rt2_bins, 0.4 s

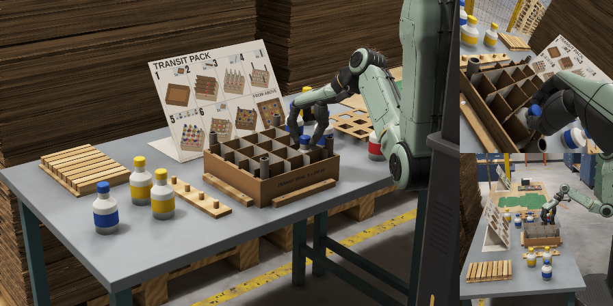R 468 -30 120, 11 6 -99, 91 40 12, 20, tips 20 35 148, 31 74 150, 8 74 149, -13 52 67. Base. Camera -815 994 780, 78 -48 -39, -53 -85 -2

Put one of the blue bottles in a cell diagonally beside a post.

0 128 128 128 128 128 128 206 126 113 132 129 136 130 129 135 130 128 128 128 128 128 128
